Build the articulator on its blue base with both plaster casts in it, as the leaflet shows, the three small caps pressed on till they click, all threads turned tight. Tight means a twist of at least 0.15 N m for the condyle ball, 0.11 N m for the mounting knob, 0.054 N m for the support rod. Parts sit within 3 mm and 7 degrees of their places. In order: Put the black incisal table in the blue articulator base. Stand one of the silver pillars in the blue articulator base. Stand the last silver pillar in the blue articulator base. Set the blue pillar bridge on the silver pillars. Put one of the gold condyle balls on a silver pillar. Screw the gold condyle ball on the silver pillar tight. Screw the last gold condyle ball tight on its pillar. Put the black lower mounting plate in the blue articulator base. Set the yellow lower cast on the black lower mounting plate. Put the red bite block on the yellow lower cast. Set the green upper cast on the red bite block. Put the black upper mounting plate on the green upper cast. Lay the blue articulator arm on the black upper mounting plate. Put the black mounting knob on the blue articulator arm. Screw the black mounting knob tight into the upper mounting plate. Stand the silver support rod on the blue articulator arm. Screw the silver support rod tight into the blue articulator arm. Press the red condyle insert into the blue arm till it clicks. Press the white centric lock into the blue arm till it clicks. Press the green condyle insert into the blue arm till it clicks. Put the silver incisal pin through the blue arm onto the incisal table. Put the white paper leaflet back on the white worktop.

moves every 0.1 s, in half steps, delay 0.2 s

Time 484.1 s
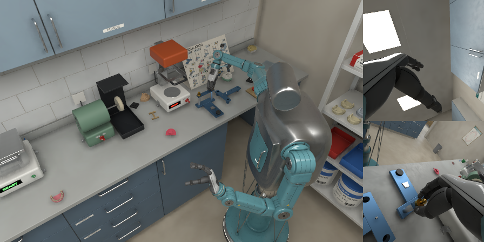C544 R541801643500600500445500416020t515528624i524563626m506564626e606754622 L501746425403477497478597489096t515512623i521394624m504394625e607809420

R500500500500552500500e552522485
R500500500500584500500t500507498
R502500501500598500500t500506498i500498499
R502500501499602502500t501507498i500497499
R500500500501602503500t501508498i500496499m499494498e563532464
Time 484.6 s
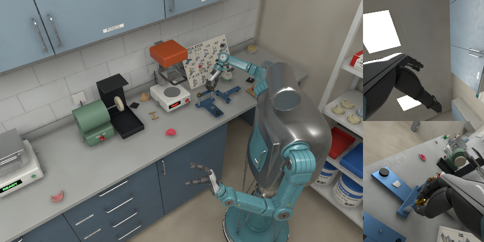C544 R541801643501600500409501459017t515530624i523562625m507564625e620761618 L501746425403477497478597489096t515512623i521394624m504394625e607809420

R501500498502602501500e542534467
R500500500500602500500
R500500500499602502500
R500500500500602500500
R500500500500602500500
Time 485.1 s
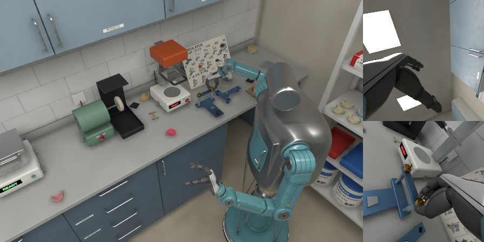C544 R541801643500600500414500550017t515531624i524562625m506563625e630768611 L501746425403478497478597489096t515512623i521394624m504394625e607809420

R500500500500602500500
R500500500500596500500e440494524
R502500501502560501500
R502498501502522501500
hold
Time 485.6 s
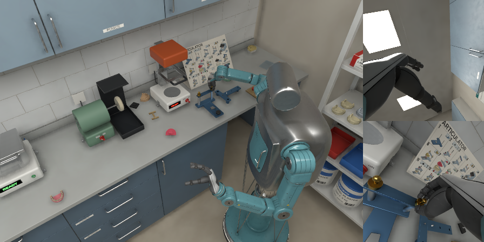C544 R541801643500600501478499598017t515531624i524562625m506563625e619769615 L500746425403478497478597489096t515512623i521394624m504394625e607809420

hold
R500500500t500506498i499497499m500496498
R500500500498498499500t500502500i500499500m500499500
R500498500498494499500t500499500i500501500m500501500
R500496500500486500500t500499500i500502500m500501500
R501494498500476500500t500498500i500502500m500502500
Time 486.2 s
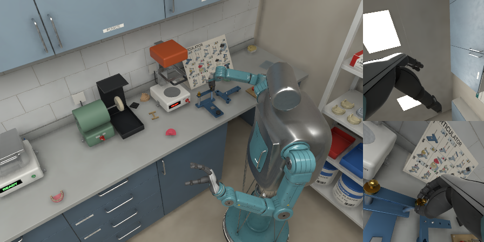C544 R541801643500600500479500598018t515530624i524562625m506564626e618769615 L501746425403478497478597489096t515512623i521394624m504394625e607809420

R501494498500464500500t500498500i500503500m500503500
R500498500500434500500t500497500i500504500m500504500e543496487
R502500501500406500500i500504500
R502500501500396500500m500502500
R502498501500394500500t500499500
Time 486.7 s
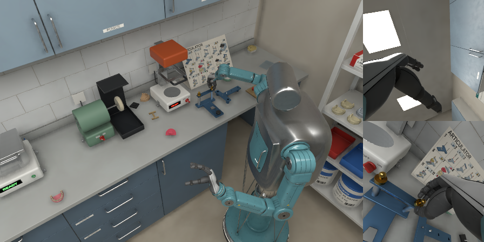C544 R541800643501600500441500581026t515526624i524567625m506568626e627768612 L501747425403478497478597489096t515512623i521394624m504394625e607809420

R501500503499392502500
R499500502499392502500
R499498502499394502500
R499498502500392500500m501500500
R497500501500392500500
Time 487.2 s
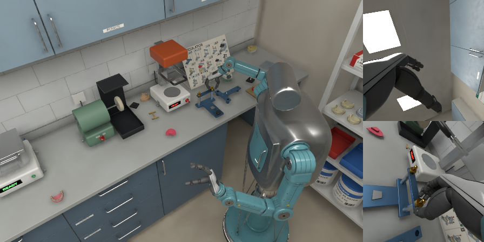C544 R541800643501600500400501495029t515525624i524569625m506569626e626763615 L501746425403477497478597489096t515512623i521394624m504394625e607809420

R498500499500396500500
R500500500500422500500
R500502500500450500500
R500504500500472500500
R500504500500486500500
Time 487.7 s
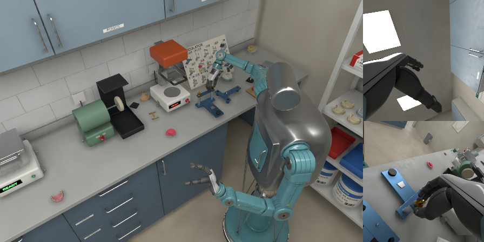C544 R541800643500600500439500421029t515525624i524569625m507569626e607754622 L500746425403478497478597489096t515512623i521394624m504394625e607809420

hold
hold
hold
R499502502501500498500t500504501i500495500m500494500
hold
Rt500505500i499494500m500494500
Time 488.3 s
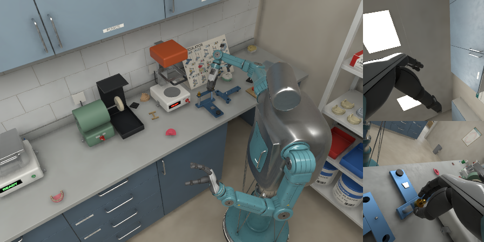C544 R541801643500600500447500415028t515525624i524568625m507569626e605753623 L501746425403477497478597489096t515512623i521394624m504394625e607809420

R500500500500502500500i499498500m500499500
R500500500500504500500t500505499i499498500m499497499
R500500500500506500500t500508498i500497499m499496498
R500500500500510500500t501511497i500496498m500494497
R500500500500520500500e522508495
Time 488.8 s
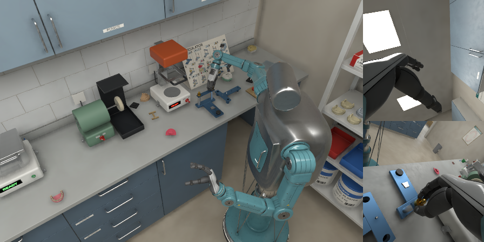C544 R541801643500600500445500416019t515529625i523563626m506563626e606754623 L501746425403477497478597489096t515512623i521394624m504394625e607809420

R501500498502552501500t501511497i499495499m500494498
R501500498502584501500
R501500498500600500500e581536468
R500500500500602500500
R500500500502602501500e558536463
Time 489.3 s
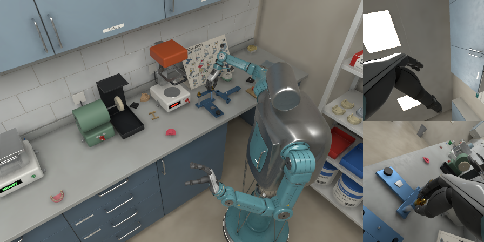C544 R541801643501600501413501451017t514530624i524562625m507563625e620761618 L501746425403477497478597489096t515512623i521394624m504394625e607809420

R501500498501602503500
R501500498499602502500e523530474
R500500500500602500500
R498502499500602500500
R498500499502602501500
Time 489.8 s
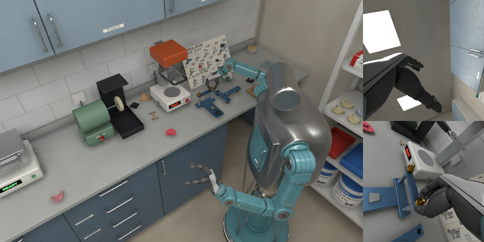C544 R541801643501600500409501542017t514531624i524562625m507563626e630768611 L501746425403477497478597489096t515512623i521394624m504394625e607809420

R500500500502602501500e449504518
R500500500500596500500e442488528
R500500500500560500500
R500500500501522498500
Rt503510497m499493497
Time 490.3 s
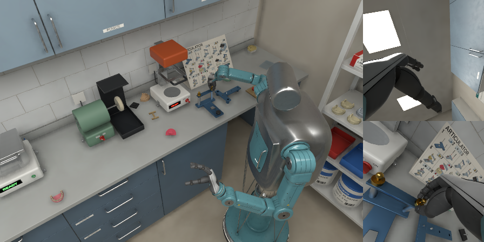C544 R541801643500600501476499597017t514530624i524562625m507563626e619769615 L501747425403478497478597489096t515512623i521394624m504394625e607809420

hold
Rt502508498i499496499m500495498
Rt500503500i500499500m501499500
R500498500500498500500t499500500i500501500m501501500
R500498500500494500500t499499500i500501500m500502500
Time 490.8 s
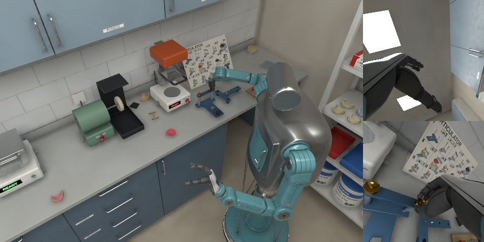C544 R541801643500600501480499598017t515530624i524562626m506563625e618769615 L501746425403477497478597489096t515512623i521394624m504394625e607809420

R500496500500488500500t500499500i500502500m500502500
R500494500500476500500t500498500i500503500m500503500
R500496500498462499500t500495500i500506500m500505500
R501498498498434499500
R501500498498408499500t501498500i500503500m500502500e553492484
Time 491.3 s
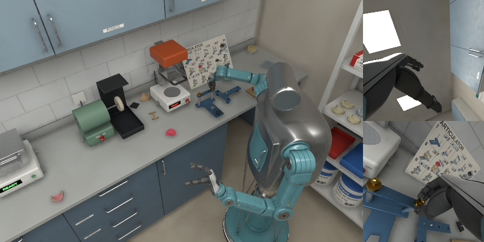C544 R541800643500600501466499594024t514527625i524565626m507566626e621769614 L501746425403477497478597489096t515512623i521394624m504394625e607809420

R502500501500396500500
R501500503499394502500
R501500503497392501500
R501500503497392501500
R499498502499392502500
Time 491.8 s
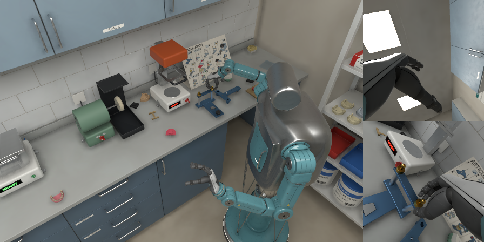C544 R541800643501600501406501534030t515524625i524569626m507570626e630765613 L501746425403477497478597489096t515512623i521394624m504394625e607809420

R498498499500392500500
R498500499500392500500
R497500501500398500500
R499500502500422500500
R500502500500450500500
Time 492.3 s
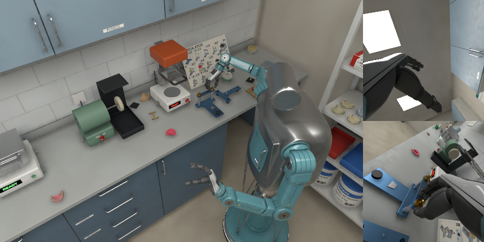C544 R541800643501600500421501439030t515524625i524569626m507570626e613757621 L501746425403477497478597489096t515512623i521394624m504394625e607809420

R501504498500472500500
R502504501501486498500
R502502501501494498500
hold
hold
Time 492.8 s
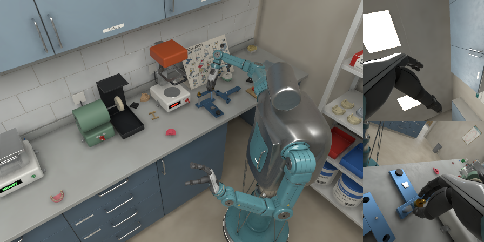C544 R541801643500600501447501415030t515524625i524569626m507570626e606753623 L501746425403477497478597489096t515512623i521394624m504394625e607809420

R500502500t500507500i500494500m500494500
R498504499499502502500
Rt500506500i500494500m500494500
Rt500502499i500498499m500499499
R500500500500502500500t500506498i499498499m500498499
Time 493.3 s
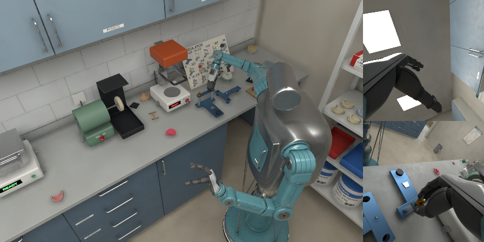C544 R541801643500600500446500416020t515529625i524564626m507564626e606753623 L501746425403477497478597489096t515512623i521394624m504394625e607809420

R500500500500506500500t501510497i499497499m499496498
R498500499500512500500t501510497i499496499
R498500499500522500500t501510497i500495499m500495498
R498500499500552500500e549524486
R499500497500584500500
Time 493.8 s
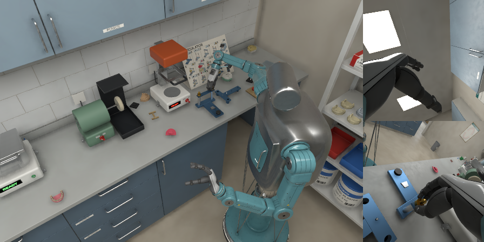C544 R541801643500600500439500421017t515530624i524562625m506563625e608755622 L501746425403477497478597489096t515512623i521394624m504394625e607809420

R501500498500598500500t501511497i499497499m500497499
R500500500499602502500e575526467
R501500498499602502500e560532464
R501500498500602500500e540538466
R498500499500602500500
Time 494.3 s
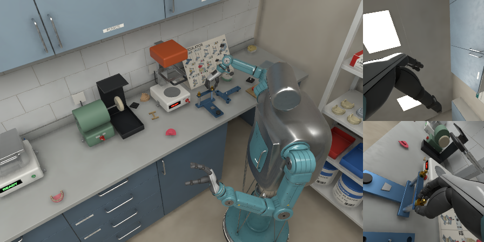C544 R541801643501600500400501496017t514531624i524562625m507564625e627764614 L501746425403477497478597489096t515512623i521394624m504394625e607809420

R498500499500602500500t503509498m499495498
R498500499500602500500
R498500499500602500500
R498500499500602500500
R498500499501596498500e438490527
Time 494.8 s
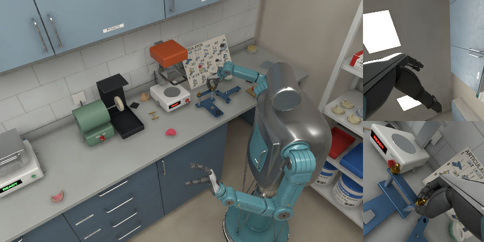C544 R541801643500600499439501579017t514531624i524562625m506563625e626770612 L501746425403477497478597489096t515512623i521394624m504394625e607809420

R500498500501562498500
hold
R500498500501504498500
Rt503507499m500496499
hold
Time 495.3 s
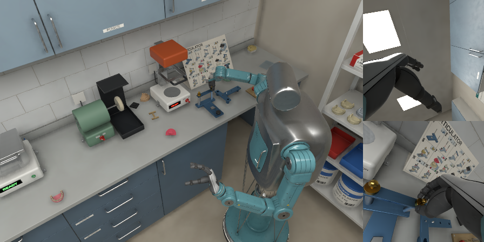C544 R541801643500600500480500598017t514531624i524562625m506563625e618769615 L501746425403477497478597489096t515512623i521394624m504394625e607809420

Rt503508498
hold
Rt501504499i499498499m500498499
R500500500500498500500t499500500i500499500m500500499
R500498500500496500500t500499500i500501500m500501500
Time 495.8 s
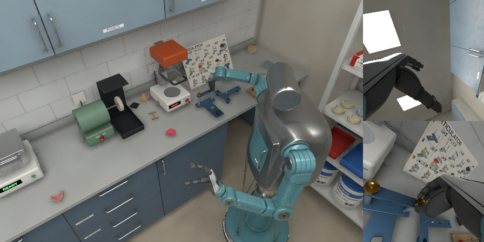C544 R541801643500600500480500598017t515531624i524563625m506563625e618769615 L501746425403477497478597489096t515512623i521394624m504394625e607809420

R500496500500492500500t500498500i500502500m500502500
R500496500500482500500t500498500i500502500m500502500
R501496498500472500500t500497500i500503500m500503500
R501496498498450499500t501496500i500504500m500503500
R500500500498420499500e552494485
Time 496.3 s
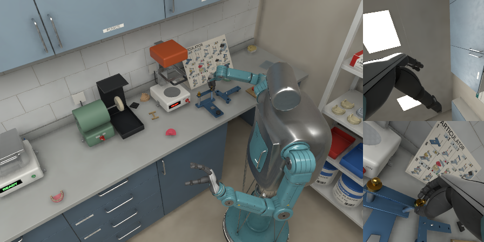C544 R541800643500600500467500594023t514527624i524565625m506566625e621769614 L501746425403477497478597489096t515512623i521394624m504394625e607809420

R502502501500400500500
R502500501499394502500i500501500m501501500
R502498501499392502500
R501498503499392502500
R499500502499392502500
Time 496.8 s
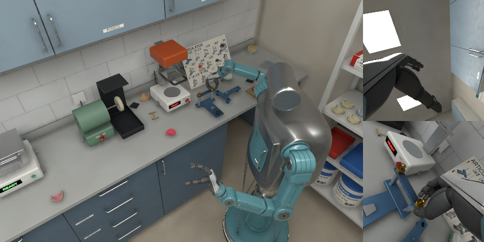C544 R541800643501600500406501534029t515524624i524569625m506569625e630765612 L501746425403477497478597489096t515512623i521394624m504394625e607809420

R499500502499392502500
R498500499500392500500
R498500499500392500500
R500500500500408500500
R499500502502436501500
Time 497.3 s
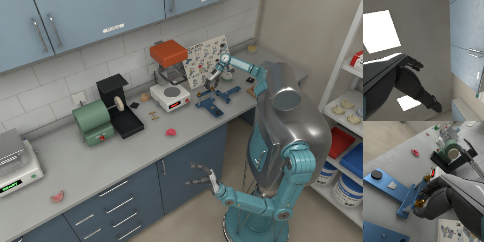C544 R541800643500600500421500439029t515524624i524569625m507569625e615758620 L501746425403477497478597489096t515512623i521394624m504394625e607809420

R500502500500462500500
R500504500500480500500
R500504500500492500500
hold
R500500500501498498500
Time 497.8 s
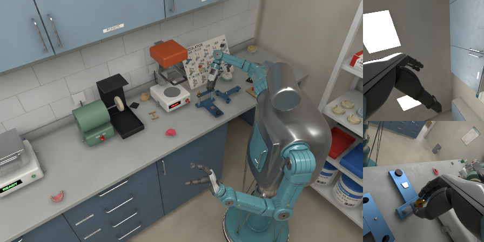C544 R541801643499600499446499416029t515524624i524569625m507569625e606753623 L501746425403478497478597489096t515512623i521394624m504394625e607809420

hold
hold
R502502501500502500500t500506500i500496500m500495500
hold
R500502500t500505500i500495500m500495500
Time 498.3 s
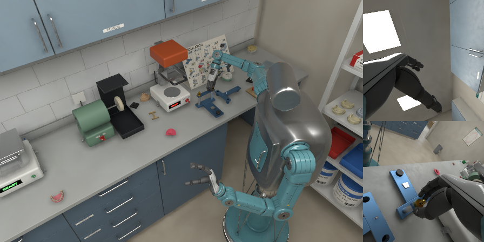C544 R541801643500600500447500415027t515526624i524568625m507568625e605753623 L501746425403477497478597489096t515512623i521394624m504394625e607809420

R500502500500502500500t500499500i500495500m500495500
R500502500500504500500t500502499i499500500m500499500
R500502500500506500500t500506498i499500499m500499499
R500500500500510500500t501511497i499498499m499497498
R500500500500520500500i500496499e522506495
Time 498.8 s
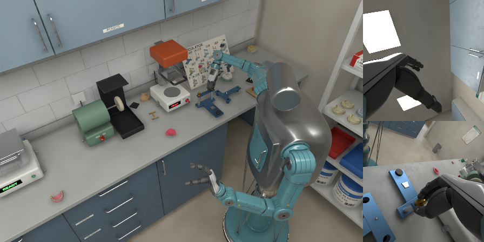C544 R541801643500600500444500417019t515529624i523564625m507564625e606754622 L501746425403477497478597489096t515512623i521394624m504394625e607809420

R500500500500552500500
R501500498500584500500t501505499i500498499m500498499
R501500498502600501500t501506499
R500500500502602501500t502507498i499498499e577524468
R498500499500602500500t502508498i499497499m500497499e557532465
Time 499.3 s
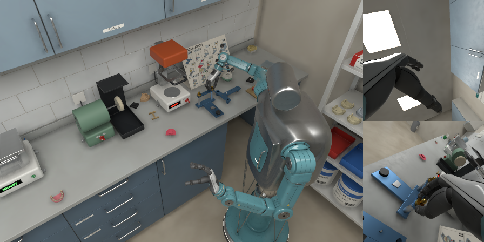C544 R541801643501600501409501460018t514530624i524563625m506563624e620761618 L501746425403477497478597489096t515512623i521394624m504394625e607809420

R499500497499602502500t502508498i499496499
R498500499499602502500m500496499e523530474
R498500499500602500500t504508498
R498500499500602500500
R498500496502602501500
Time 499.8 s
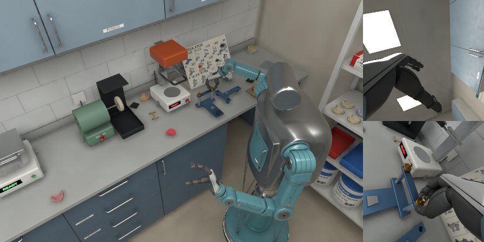C544 R541801643501600500414501551017t512531623i524563625m506563625e630768611 L501746425403477497478597489096t515512623i521394624m504394625e607809420

R497500498502602501500e448504519
R497500498500596500500e439488530
R497498501501562498500t507508498i499496499
hold
hold
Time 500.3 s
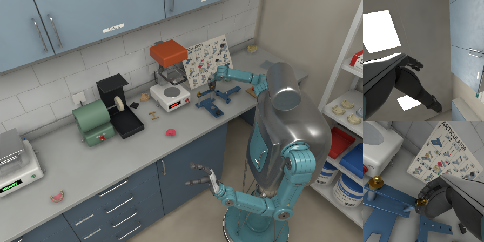C544 R541801643500600501478499598017t514531624i524563624m506564625e618769615 L500747425403478497478597489096t515512623i521394624m504394625e607810420

R502500501
Rt502507499i499497500m500497499
Rt500502500i500499500m500499500
Rt499500500i500500499m500501500
R500500500500494500500t500499500i500501500m500502500
R500498500500486500500t500498500i500502500m500503500
R500494500500476500500t501498499i500503500m500503500
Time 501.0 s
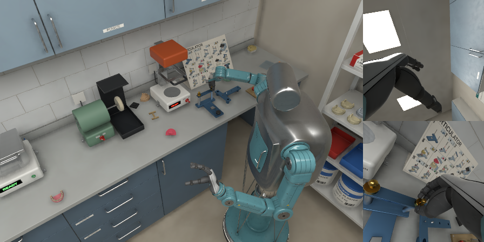C544 R541801643500600501479499598019t514529624i524564625m506563625e618769615 L501746425403477497478597489096t515512623i521394624m504394625e607810420

R500494500498464499500t500498500m500503500
R501498498498436499500t500498500m500503500e545496485
R501500498498408499500t500498500i500501500
R502500501499394502500i500502500
R501500503499392502500t501499500
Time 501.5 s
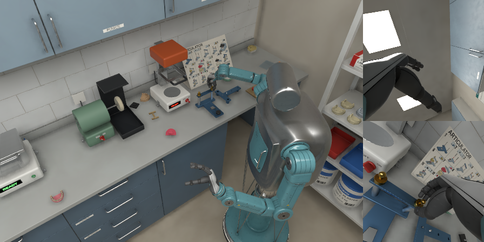C544 R541800643501600500442501581026t514526624i524567625m506568625e627768613 L501746425403477497478597489096t515512623i521394624m504394625e607809420

R501500503499394502500
R501500503499394502500
R499500502499392502500
R498500499500392500500t500499500
R498498499500392500500
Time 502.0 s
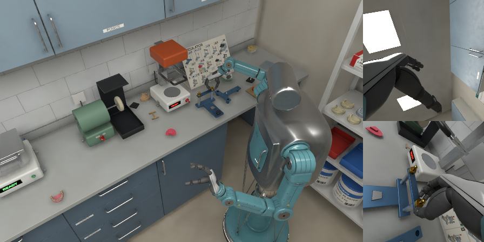C544 R541800643501600500400501495029t515525624i524569625m506569625e626762616 L501746425403477497478597489096t515512623i521394624m504394625e607809420

R500498500500396500500
R499500502500422500500
R499502502500450500500
R500504500500472500500
R500504500500486500500
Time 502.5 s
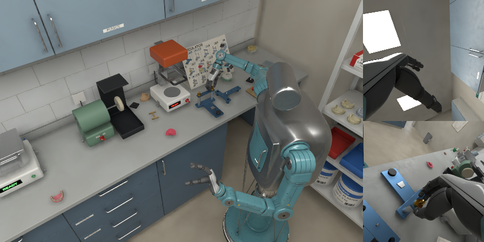C544 R541800643500600500438500421029t515525624i524569625m506569625e607754622 L501746425403478497478597489096t515512623i521394624m504394625e607809420

R500504500501494498500
hold
hold
R502498501t500502500m500498500
Rt500504500i500494500m500495500
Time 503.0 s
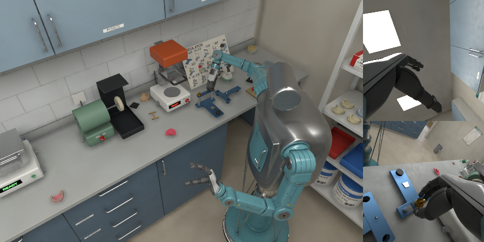C544 R541801643500600500447500415029t515524624i524569625m506569625e605753623 L501746425403477497478597489096t515512623i521394624m504394625e607809420

R502500501499502502500i500492500
Rt500503500i500497500m500495500
Rt500503500i500502500m500496500
hold
Rt500499500i500501500m500499499
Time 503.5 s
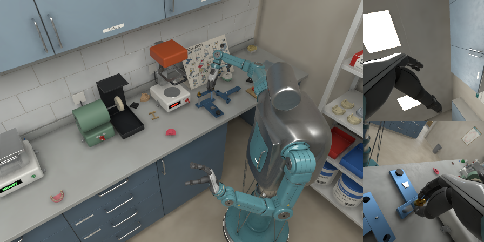C544 R541801643500600500446500416020t515528624i524564625m506563625e606753623 L501746425403477497478597489096t515512623i521394624m504394625e607809420

R500500500500504500500t500505499i500497500m500497499
R500502500500510500500t501512497i499493499m500494497
R502502501500516500500t501515496i499492498m500492497
R502502501500528500500t501513496i499495498e529510495
R500502500500538500500t502513496i499494498m500492497
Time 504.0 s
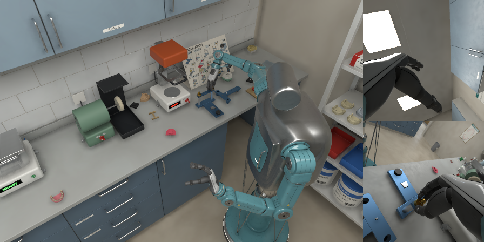C544 R541801643500600500440500420017t515531624i524563625m506562625e608755622 L501746425403477497478597489096t515512623i521394624m504394625e607809420

R503502499500542500500t503514496m499491497
R502504501500542500500t505516495i499493498m499489496
R502504501500542500500t507519494i499492498m499488495
R502504501500542500500t507520494m499487495
R502504501500542500500
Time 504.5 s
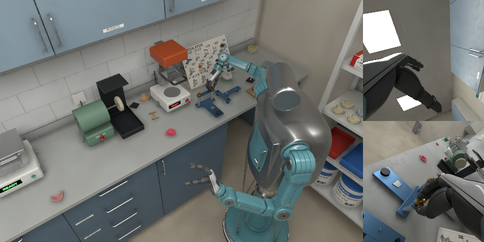C544 R541801643500600500415500447016t512531623i524562624m506563625e617759619 L501746424403477497478597489096t515512623i521394624m504394625e607810420

R502504501500542500500t508520494
R501504498500544500500e533508485
R501504498500544500500
R502504501500542500500
R502504501500542500500t507517494e516526482
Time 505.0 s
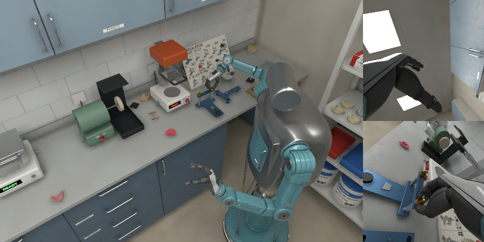C544 R541801643500600501401500484014t513532624i525562625m505562626e626762616 L501746424403477497478597489096t515512623i521394624m504394625e607809420

R502504501500544500500
R502504501498544499500
R502504501498542499500
R502504501500540500500t508516495m500488495
R502504501500526500500
